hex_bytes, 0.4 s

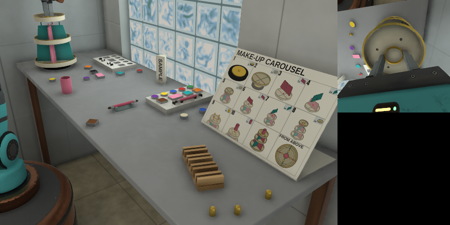R -612 248 1672, 0 100 0, -67 1 74, 50. Base. Camera 516, 0 43 90, 100 0 0

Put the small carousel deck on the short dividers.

7F980E8717EF7EE7E4A1C800800800
